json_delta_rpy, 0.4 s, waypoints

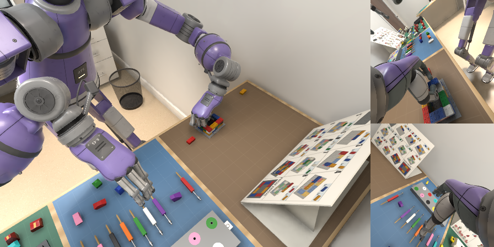R 419 -206 225, 0 0 -100, 100 0 0, 96, tips 15 -12 123, 21 106 124, 4 106 125, -13 107 122. L 403 161 30, 2 0 -100, 25 97 0, 8, tips 17 -30 107, 18 -61 109, 7 -45 63, -10 -43 56. Base. Camera 658 -331 655, -37 55 -75, 85 52 -4

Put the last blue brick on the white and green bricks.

{"right": {"position": {"x": -0.1, "y": 0.1, "z": 0.0}}, "left": {"position": {"x": 0.8, "y": 0.1, "z": 7.9}, "grip": 0.10, "thumb": {"thumb_x": 0.0, "thumb_y": 0.5, "thumb_z": -0.8}, "index": {"index_x": 0.0, "index_y": -3.0, "index_z": -0.5}, "middle": {"middle_x": 0.0, "middle_y": 2.1, "middle_z": 7.4}, "ring": {"ring_x": 0.0, "ring_y": 3.3, "ring_z": 6.9}}, "base": {"forward": 0.1, "left": 0.0, "turn_left": 0.0}}
